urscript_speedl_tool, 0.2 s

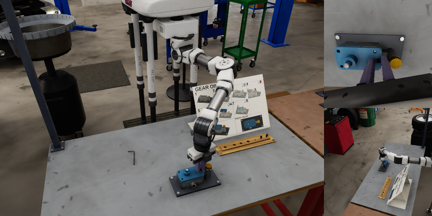R 138 793 726, 0 100 1, 85 -1 52, 17. Base. Camera 872, -2 55 83, 100 3 0

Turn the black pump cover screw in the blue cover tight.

speedl(in_tool([-0.004, 0.002, 0.000, 0.01, 0.04, -2.21]), a=5)
rq_move(216)
set_base([0.000, 0.000, 0.00])
